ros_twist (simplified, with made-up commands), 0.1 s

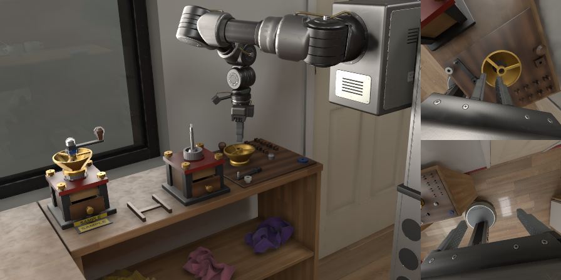R 455 -282 368, 0 0 -100, 0 -100 0, 110. L 485 234 119, 4 4 -100, 74 -67 0, 22. Base. Camera -781 1090 674, 81 -47 -35, -52 -85 -5

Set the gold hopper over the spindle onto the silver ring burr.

right_twist: {linear: {x: 0.000, y: 0.000, z: 0.000}, angular: {x: 0.00, y: 0.00, z: 0.00}}
right_gripper: {position: 0.110}
left_twist: {linear: {x: 0.029, y: -0.083, z: -0.078}, angular: {x: -0.15, y: 0.08, z: 0.14}}
left_gripper: {position: 0.022}
cmd_vel: {linear: {x: 0.000, y: 0.000}, angular: {z: 0.00}}
